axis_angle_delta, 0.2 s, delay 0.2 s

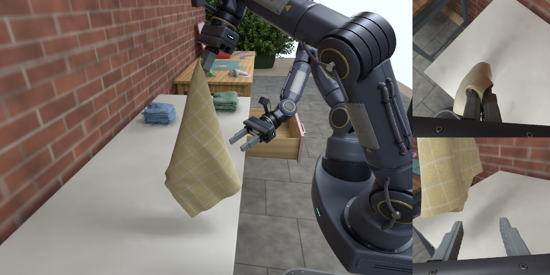R 436 -65 1024, 69 66 -31, 69 -72 0, 50. L 526 81 1290, 40 30 -87, 59 -80 0, 2. Base. Camera 378 729 1457, 18 -87 -46, -98 -19 -3

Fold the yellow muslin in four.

right position: 0.0 0.0 0.0
left position: 0.0 0.0 0.0; gripper: 0.3
base: 0.0 0.0 0.0
